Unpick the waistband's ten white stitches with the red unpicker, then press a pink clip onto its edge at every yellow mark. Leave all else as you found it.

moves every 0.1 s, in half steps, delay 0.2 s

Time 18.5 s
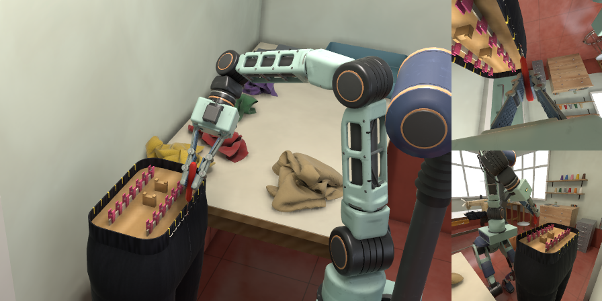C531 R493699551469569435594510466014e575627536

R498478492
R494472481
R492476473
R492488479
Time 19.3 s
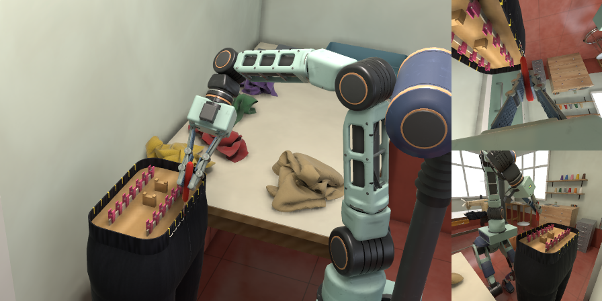C531 R491694546470570435594510466014e575626532

hold
R500502500
R498508501
R499516502
R500522500
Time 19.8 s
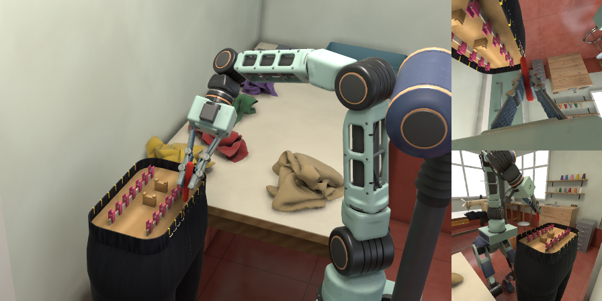C531 R491695546469569435594510466014e575626533

R500522500
R500518500
R499500498
R497480490
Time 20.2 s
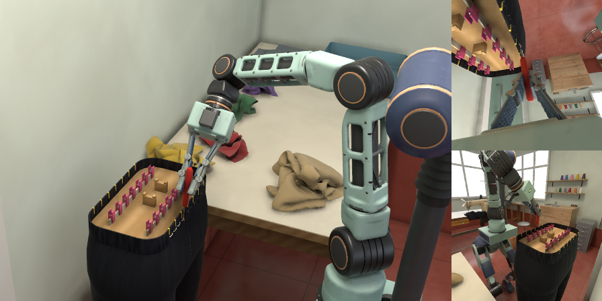C531 R491699546469569435594510466014e575626534

R494472481
R491476476
R492490479
R495504489
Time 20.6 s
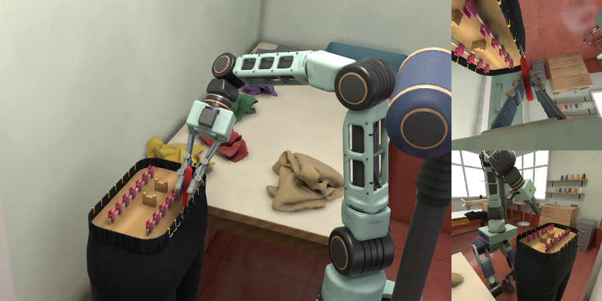C531 R490696543469570435594510466014e575625531

R497516497
R500522500
R501524502
R500518500
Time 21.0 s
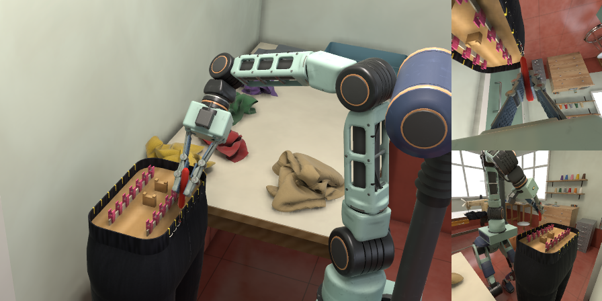C531 R489698541469569435594510467014e575625531

R499498496
R499478490
R495472483
R491478476
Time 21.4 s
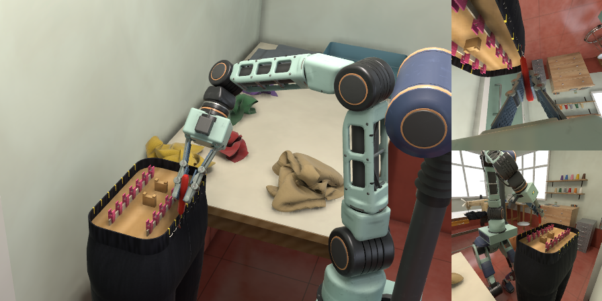C531 R489698540470569435594510466014e575625530

R492490479
R495502489
R497516497
R500522500
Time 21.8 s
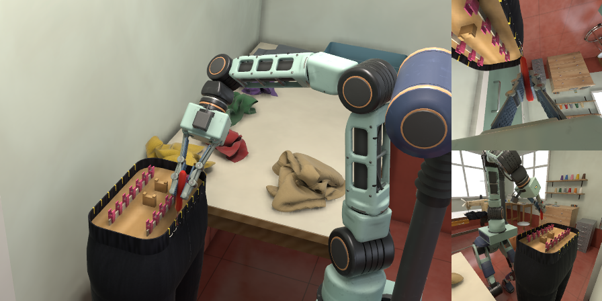C531 R488695536470570435594510466014e576625528

R502524499
R502520499
R499498498
R498478492
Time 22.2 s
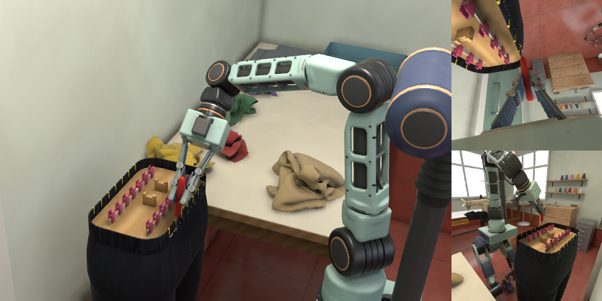C531 R488699536469569435594510466014e575625529

R494472481
R491478476
R492490479
R495502489
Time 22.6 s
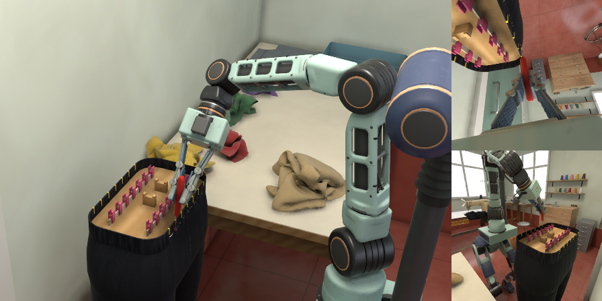C531 R487696533469570435594510466014e576625527

R497514497
R500522500
R500524500
R500518500
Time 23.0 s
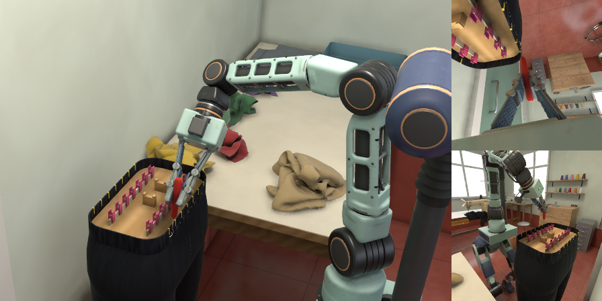C531 R486697531470569435594510466014e576625527

R500500500
R500478500
R502472499
R504478499
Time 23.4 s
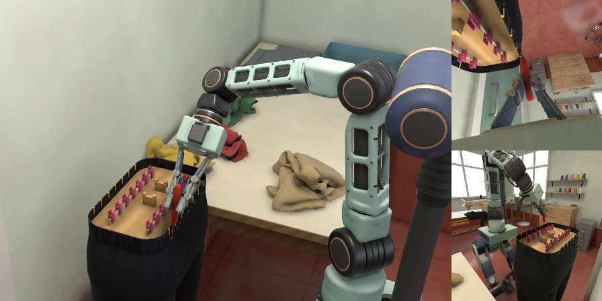C531 R486699531469569435594510466014e576625527

R504486499
R502492499
R502498499
hold
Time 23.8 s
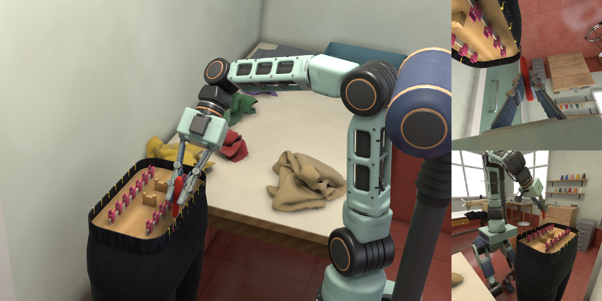C531 R486694531469569435594510466014e576625525

hold
hold
R498502507495510489500
R494504514489524476500
R490506524483538463500
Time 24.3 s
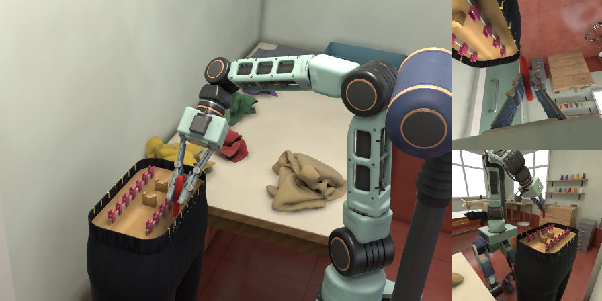C531 R486694531470569435593506464014e576625526

R488508531478548454500
R487508533477554448500
R487510533477554448500e488508539
R488510531479554448500
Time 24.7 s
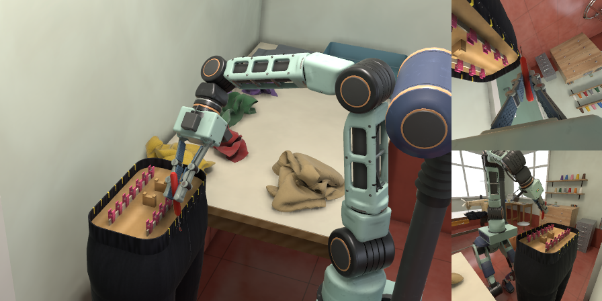C531 R484696538471569434572471437014e573626532

R487510535479556448500
R486510531477554448500
R489512532477554448500
R487514535478556446500
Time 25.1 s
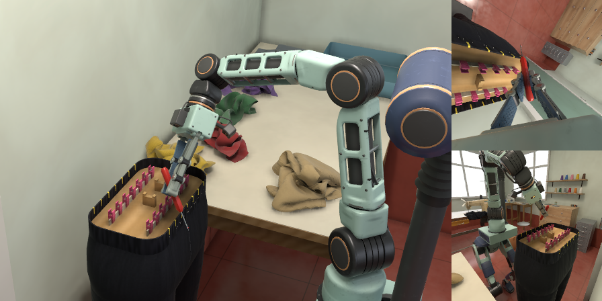C531 R481698544472570434526439425014e570628540

R486514531479554448500
R486514531479554448500
R489514532479554448500
R489514534478556446500
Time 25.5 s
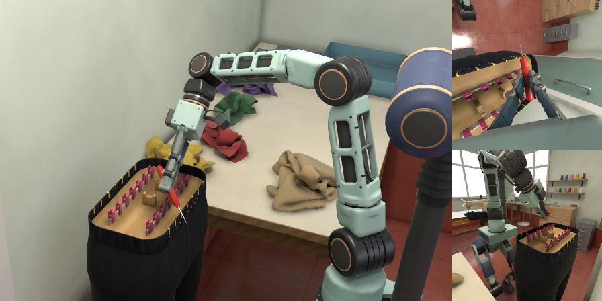C531 R478701552473570434469429437014e565631546

R487516533479554448500
R486518531481556447500
R486518531481556447500
R489518532481554447500
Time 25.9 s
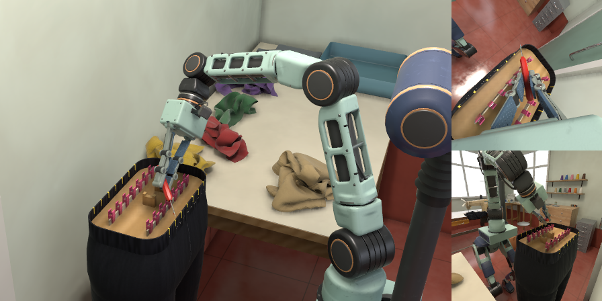C531 R476704558475570433427441465014e560634551

R489518534481554447500
R487518533481554447500
R488518531481554449500
R490514522487540462500
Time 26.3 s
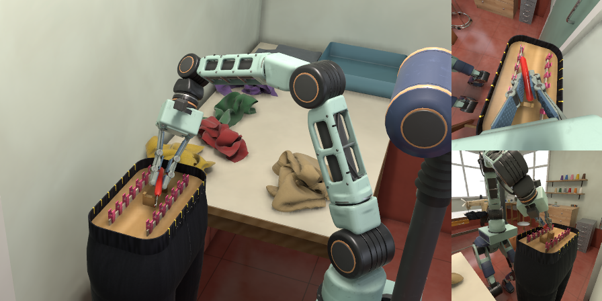C531 R473708565476571433404474507014e554639556

R495508512491524478500
R497504505497510490500
hold
hold
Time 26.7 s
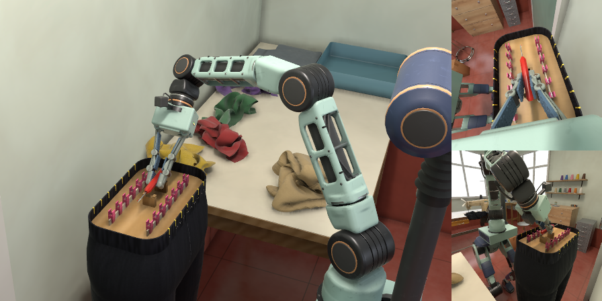C531 R472711569477570433406500533014e551641558

R502500499500500500500
R502502499
R500512500
R498524501
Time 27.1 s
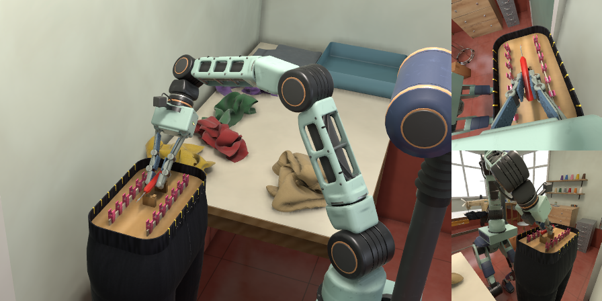C531 R472711569476571433406500533014e551641557

R500524500
R500516500
hold
R500502500
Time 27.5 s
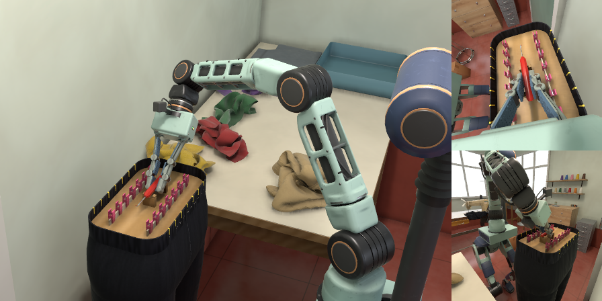C531 R472715569477571433406500533014e550642558

R500502500
hold
hold
R500502500500500500514
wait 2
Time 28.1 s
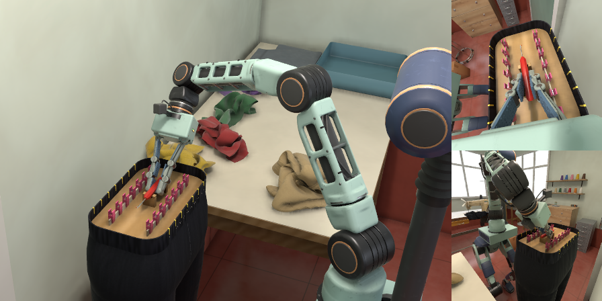C531 R471716569476571433406500533014e550642558

hold
hold
hold
R501490502504500499500
R503474503513502494500
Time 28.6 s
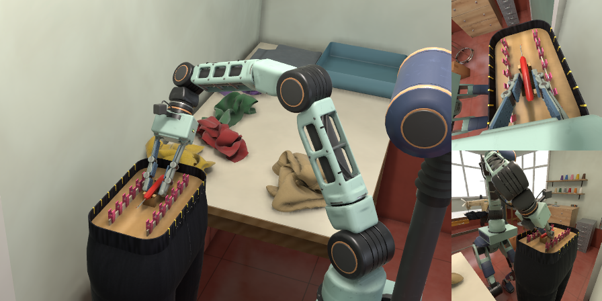C531 R471716569476571433406500533028e550642558

R510462505522502491500
R517460510528500490500
R524466518530500489500
R529474521532500489500
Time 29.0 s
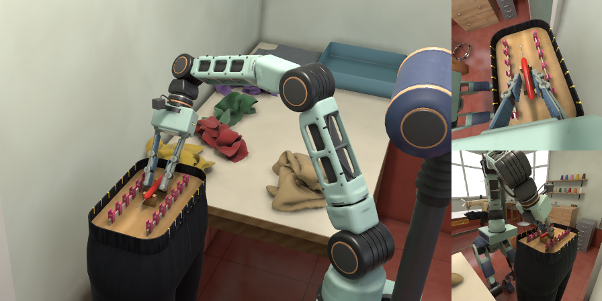C531 R474709571480581445406500534028e552637552

R534484523532500489500
R536492525532500489500
R536500525530500489496
R534504523530500489500
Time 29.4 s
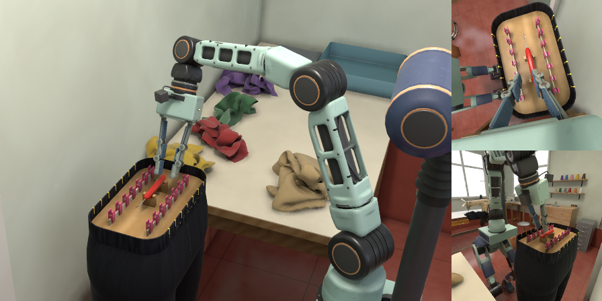C531 R480705575486592463406500534028e557632543

R529512521532500487500
R523516516532500487500
R516518512528500490500
R510516507522500491500
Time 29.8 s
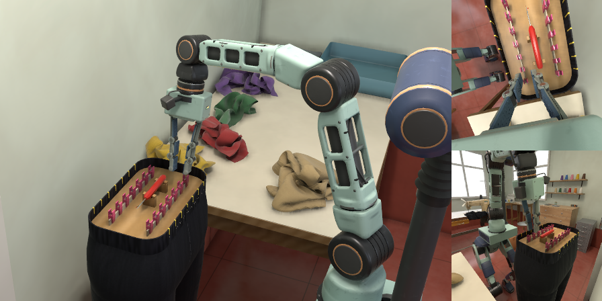C531 R487708580496599488406500534024e561629536

R503510503513500496500
R501504502506500498500
hold
R500500500
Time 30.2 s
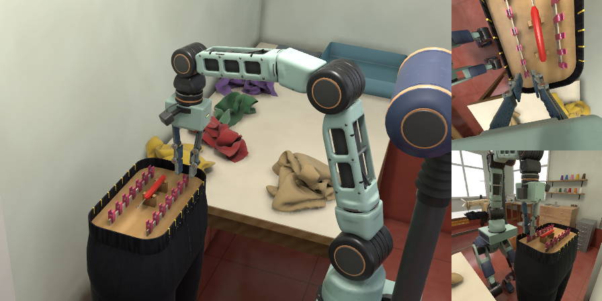C531 R488710582500600500406500534024e562628533

hold
R500510500
R501530502
R501534504499500498500
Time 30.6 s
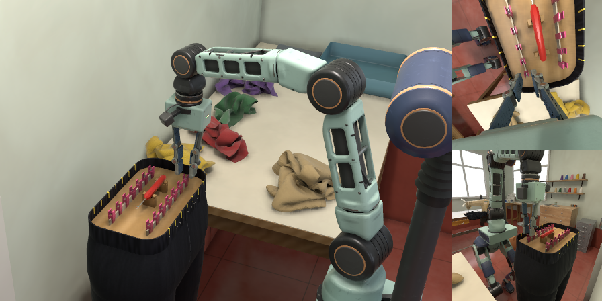C531 R489711582500600500406500534024e562628533

R501522502
R500508500
hold
hold
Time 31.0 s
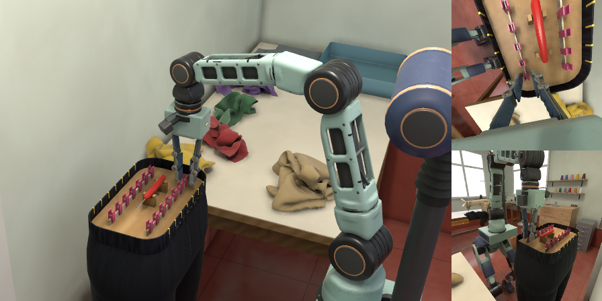C531 R489716582501600499406501534024e560629534

R500500500500500500476
hold
hold
hold
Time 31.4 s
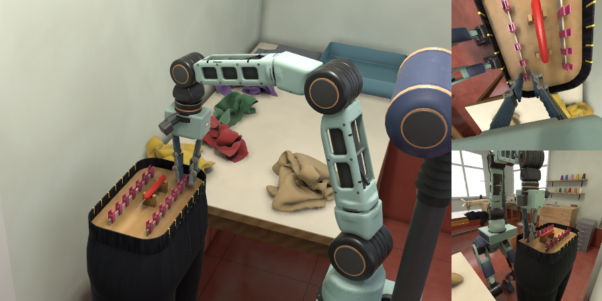C531 R489715582501600499406501534012e560629534

R500496500
R500482500
R504466499
R522462491
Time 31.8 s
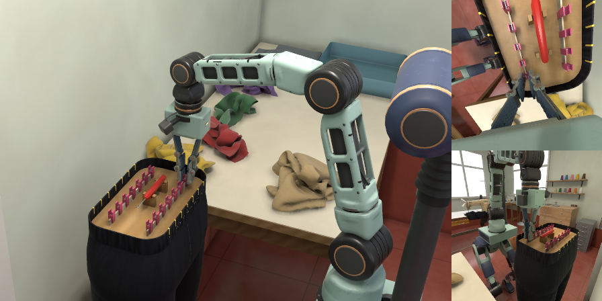C531 R489714582501600499406501534011e561629534

R540468486
R547482484
R544496485
R528504490
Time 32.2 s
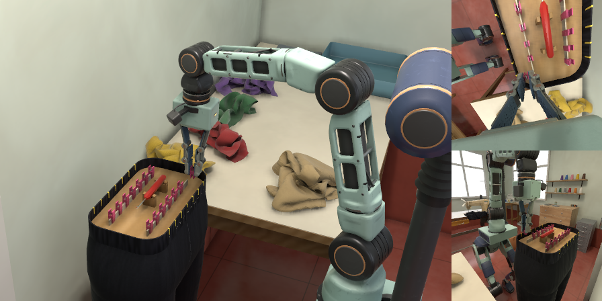C531 R496707580500600500406500534011e567626529

R513504494
hold
hold
hold
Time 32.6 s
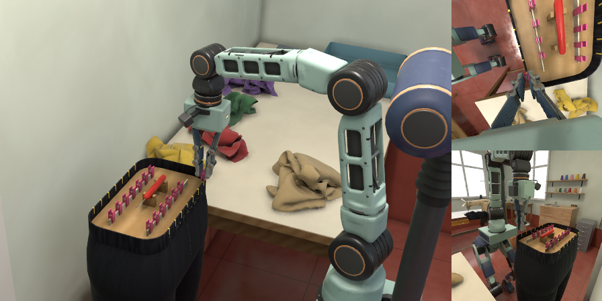C531 R500708578501600499406501534011e570625527

R499514498
R499526498
R500528500
R500524500
R500518500
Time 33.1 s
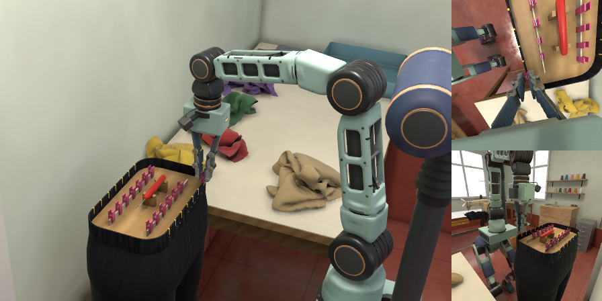C531 R500712578501600499406501534011e570626528

R500518500
R500510500
R500500500
R500496500
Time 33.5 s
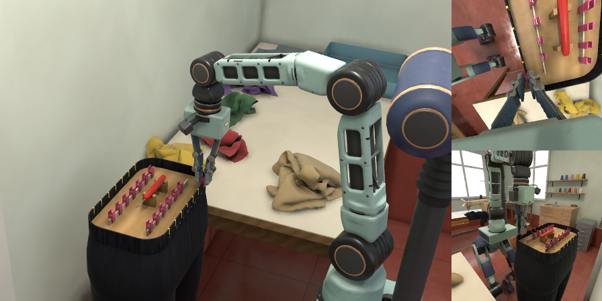C531 R500712578500600500406500534011e570626528

hold
hold
R500496500502500499513
hold
hold
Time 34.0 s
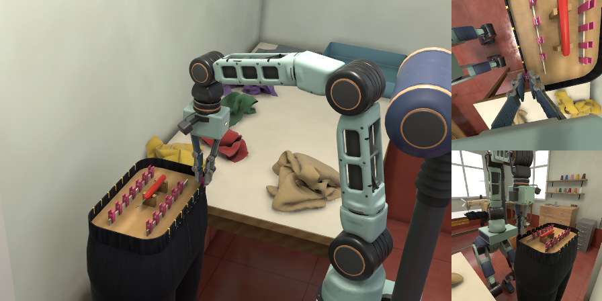C531 R500712578501600500406501534011e570626528

hold
hold
hold
R498492494
R496474485
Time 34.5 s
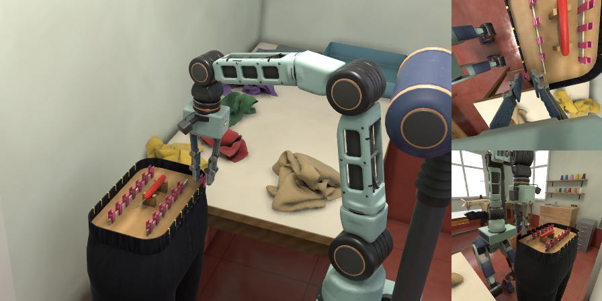C531 R500712578501600500406501534024e570626528

R474472481
R441486482
R430506487
R446516495
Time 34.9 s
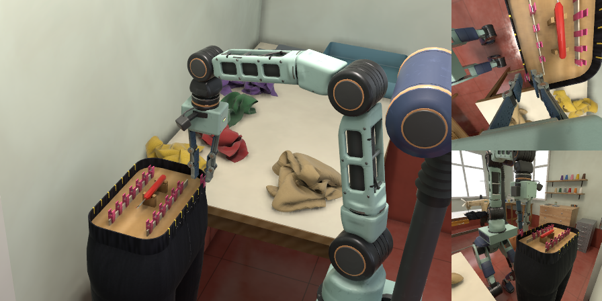C531 R496707575501600500406501534025e567626528

R473514500
R490506501
hold
R500500500
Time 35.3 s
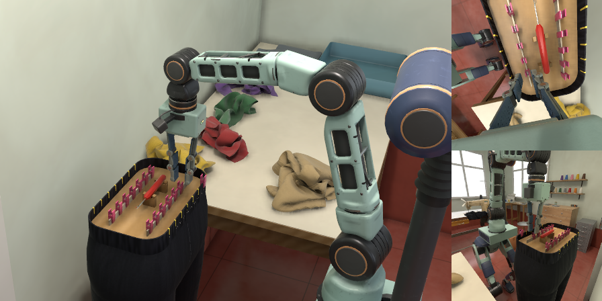C531 R486710574501600500406501534024e561628531

hold
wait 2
R502500499
hold
hold
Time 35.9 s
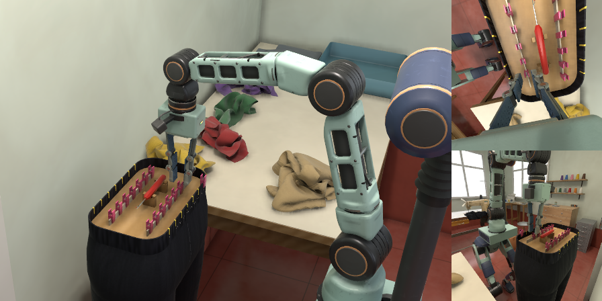C531 R486710574501600500406501534024e562628531

hold
R501518502
R501534502
R498530501
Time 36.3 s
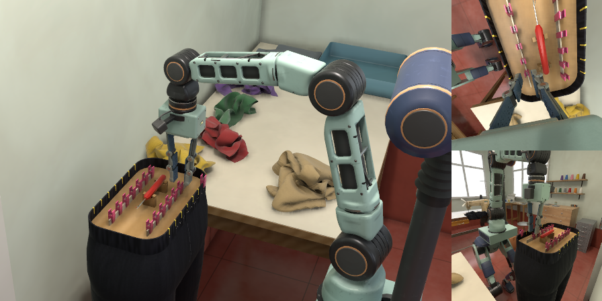C531 R486711574501600500406501534024e562628531

R500514500
hold
hold
R500500500498500501476
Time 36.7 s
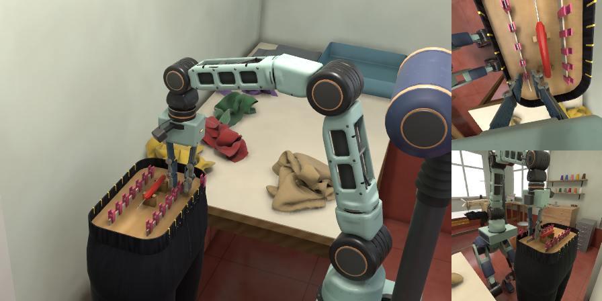C531 R486715574501600500406501534024e561628531

hold
R500500500
hold
R500496500
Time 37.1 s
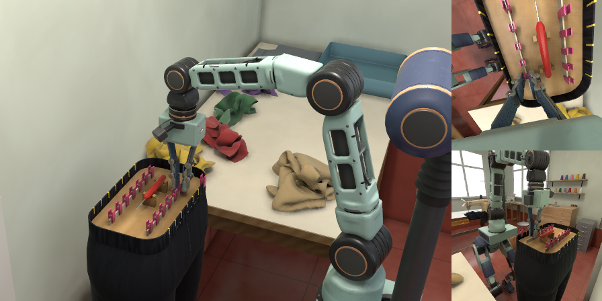C531 R486715574501600499406501534011e561628532

R500482500
R504466499
R522462491
R541468484
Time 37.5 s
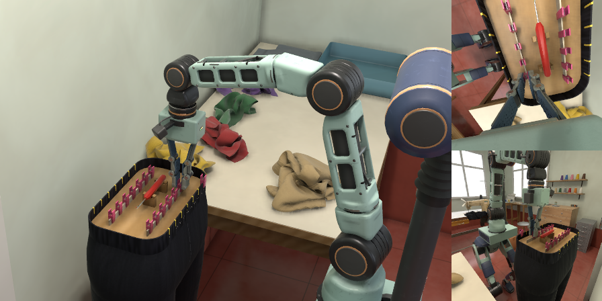C531 R486712574501600499406501534011e562628531

R547482482
R542496486
R526504490
R513504494
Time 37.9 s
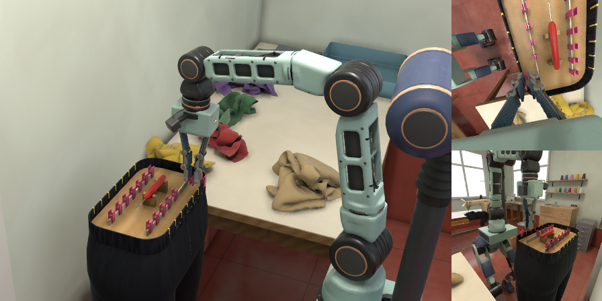C531 R496708570500600499406500534011e570625526

R504502499
hold
hold
hold
R500514500
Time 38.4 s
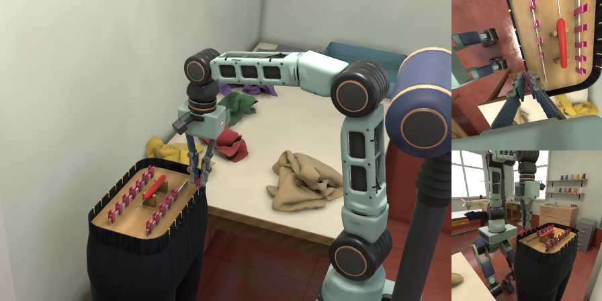C531 R497708570501600499406501534011e571625525

R498526501
R498528501
R500524500
R502518499
